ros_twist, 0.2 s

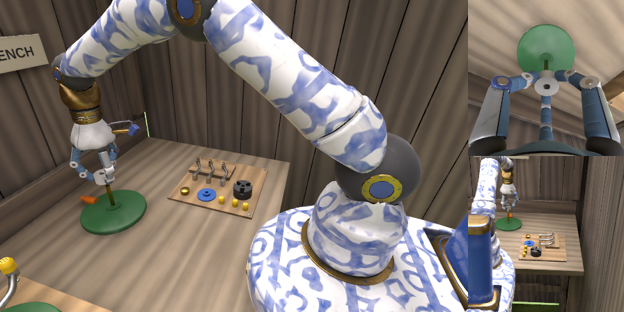R 628 -59 130, 0 0 -100, 0 100 0, 34, tips 0 -22 146, 21 13 146, -24 14 146. Base. Camera 189 354 506, 21 -83 -52, -97 -26 3

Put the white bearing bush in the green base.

twist: {linear: {x: -0.004, y: -0.006, z: -0.023}, angular: {x: 0.00, y: 0.00, z: 0.00}}
gripper: {position: 0.019}
thumb: {thumb_x: 0.000, thumb_y: -0.005, thumb_z: 0.001}
index: {index_x: 0.009, index_y: 0.008, index_z: 0.005}
middle: {middle_x: -0.005, middle_y: 0.005, middle_z: 0.003}
cmd_vel: {linear: {x: 0.000, y: 0.000}, angular: {z: 0.00}}
